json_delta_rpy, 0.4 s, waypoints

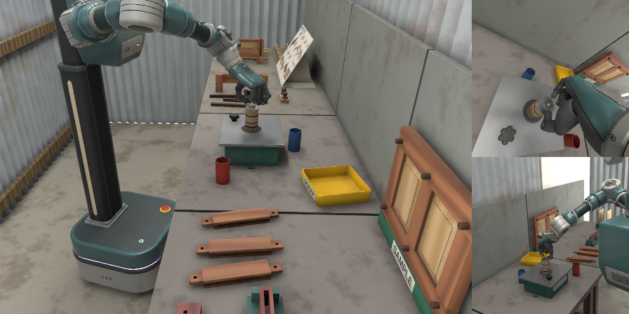R 545 -37 169, 1 1 -100, 100 -9 1, 17, tips 17 24 106, 17 69 107, 6 44 75, -10 40 66, -22 39 60. Base. Camera 826 -1179 634, -24 84 -48, 96 29 1

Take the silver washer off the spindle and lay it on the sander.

{"arm": {"position": {"x": -0.4, "y": 0.2, "z": -12.7}, "rotation": {"roll": 0.0, "pitch": 0.0, "yaw": 0.2}, "thumb": {"thumb_x": 0.0, "thumb_y": -0.2, "thumb_z": 0.0}, "index": {"index_x": 0.0, "index_y": 0.1, "index_z": 0.0}, "middle": {"middle_x": 0.0, "middle_y": 0.4, "middle_z": -0.6}, "ring": {"ring_x": 0.0, "ring_y": 0.1, "ring_z": 0.1}, "little": {"little_x": 0.4, "little_y": 0.8, "little_z": -0.4}}}
